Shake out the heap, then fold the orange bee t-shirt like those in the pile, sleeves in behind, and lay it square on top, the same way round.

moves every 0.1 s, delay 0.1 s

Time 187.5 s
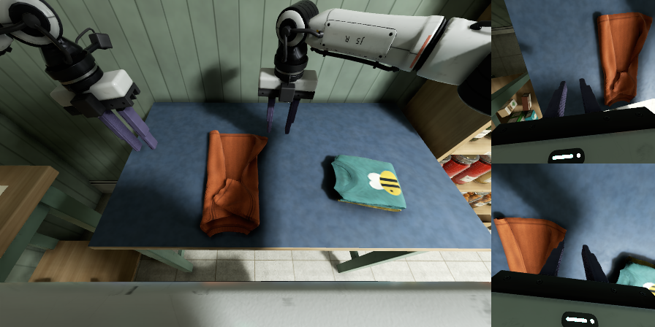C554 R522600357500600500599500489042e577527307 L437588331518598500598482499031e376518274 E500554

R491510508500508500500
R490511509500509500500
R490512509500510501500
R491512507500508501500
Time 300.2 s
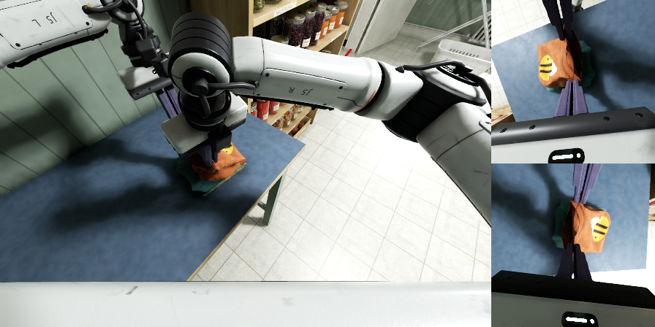C554 R478587321487597522577496564005e560540309 L460588342520596483423504436003e398526296 E500554

R510487509501500499500 L510487510500500498500
R511487510501500499500 L511487510501500498500
R511487511501500499500 L512487510
R512487511501500499500 L512487511501500499500
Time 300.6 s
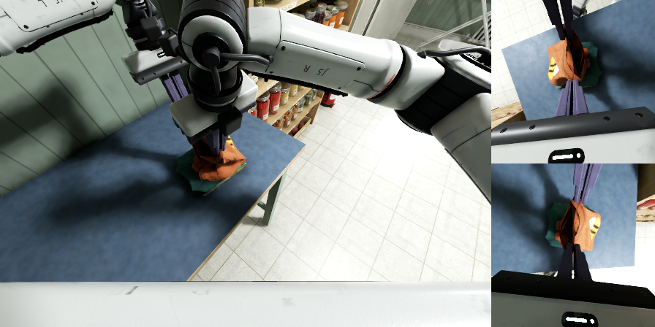C554 R483581325488596524576494564005e563536309 L465582346522596483423506436003e402524299 E500554

R512488511501500499500 L512488511501500499500
R512488511501500499500 L512489510501500499500
R511489510502500499500 L512489510501500499500
R511490510e512482498 L511489510501500498500
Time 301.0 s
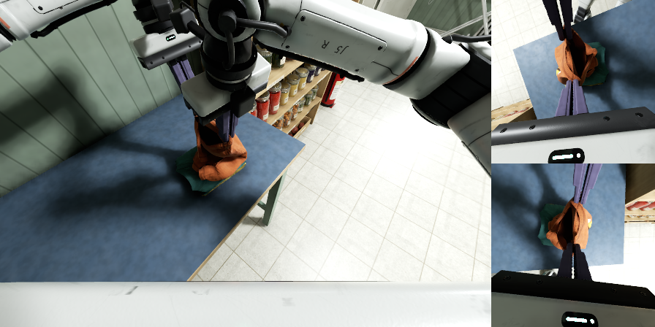C554 R488576330489596525576492564005e567533309 L470576351523596484423508436003e409522302 E500554

R510491509 L510490509
R509491508 L509492508501500499500
R507493507501500499500 L508494507
R506495506 L506495506
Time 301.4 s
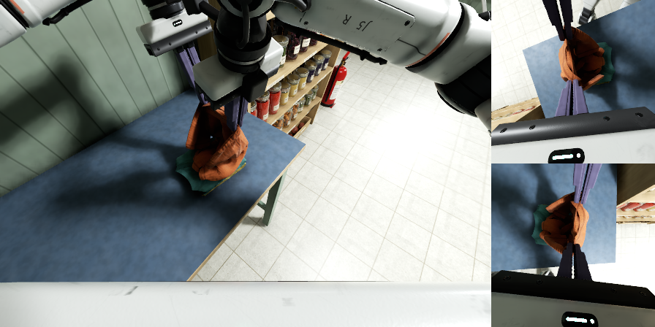C554 R493572333490596527576491564005e571528308 L475572355525596485424510436003e415520304 E500554

R504497504 L504496504
R503497503 L503498502
L501499501
hold
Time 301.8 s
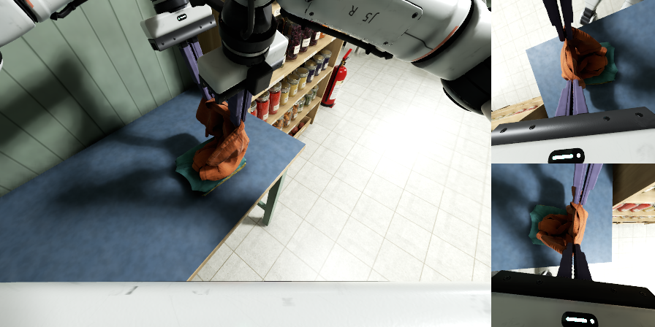C554 R494570335490596527576489564005e572527308 L476571356525596485424510436003e418519305 E500554

hold
hold
hold
hold
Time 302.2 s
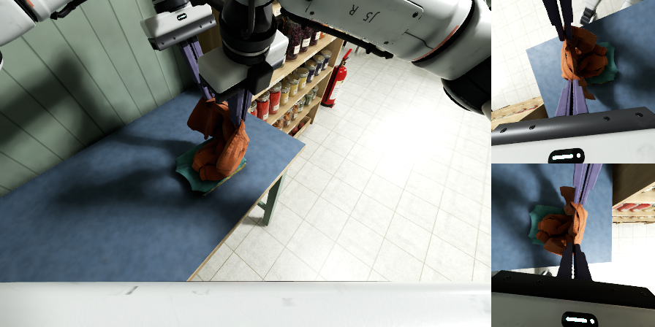C554 R494570335490596527576489564005e572527308 L476570356525596485424510436003e419519305 E500554

hold
hold
hold
hold
